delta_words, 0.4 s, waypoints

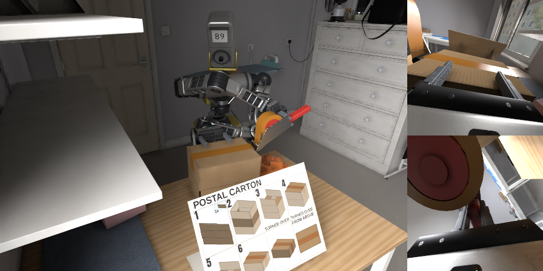R 356 445 1031, 31 0 -95, 40 91 13, 22. L 49 530 1012, 31 -1 -95, -95 0 -31, 100. Base. Camera 1495, -1 44 90, 100 2 0

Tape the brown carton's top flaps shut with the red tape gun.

R left 6 down 33 near 3 tipleft 1 close 22 L right 1 down 9 near 1 tipaway 1 close 1
